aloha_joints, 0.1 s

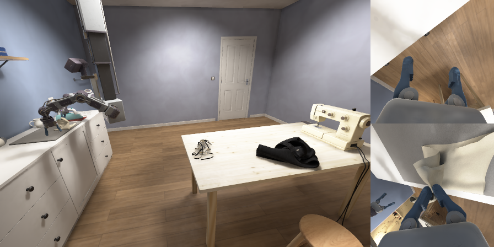R joints 152 60 28 96 48 -43 -21, 422 -322 223, 26 49 -83, -38 -74 -55, 2. L joints 137 -2 21 70 21 -67 -80, 482 122 233, -3 -7 -100, -98 -21 5, 72. Torso joints 398. Base. Camera 312 1628 675, -57 -74 -36, -78 62 -4
[2.383, -0.038, 0.366, 1.229, 0.369, -1.167, -1.404, 1.00, 2.647, 1.053, 0.487, 1.669, 0.842, -0.752, -0.359, 0.03, 0.398, 0.000, 0.000, 0.000]

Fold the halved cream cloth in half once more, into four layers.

[2.406, 0.055, 0.430, 1.307, 0.425, -1.143, -1.275, 1.00, 2.702, 1.225, 0.386, 1.666, 0.845, -0.747, -0.511, 0.00, 0.398, 0.000, 0.000, 0.000]
